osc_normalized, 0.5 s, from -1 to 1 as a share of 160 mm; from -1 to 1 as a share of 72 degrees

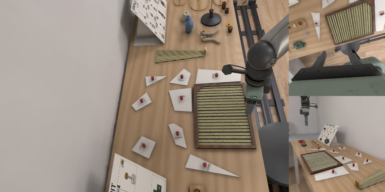R 366 180 299, 0 0 -100, -21 -98 0, 70. Base. Camera 552 694 1062, 19 -58 -80, -98 -8 -17

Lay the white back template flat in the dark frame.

[0.136, -0.770, -0.062, 0.000, 0.002, -0.393, 0.32, 0.000, 0.000, 0.000]
